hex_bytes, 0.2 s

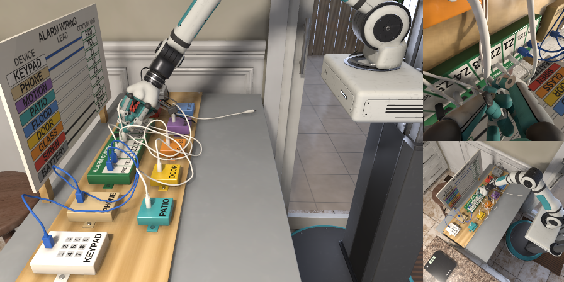R -257 452 885, -53 74 -42, -78 -61 -10, 17, tips 0 32 87, 7 -2 143, -6 -9 126, -5 4 143, 18 4 103. Base. Camera 1377, -1 49 87, 100 1 0

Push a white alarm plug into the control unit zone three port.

7E77C282F800800800DCB800800800800800800800800800800800800800800800800800800
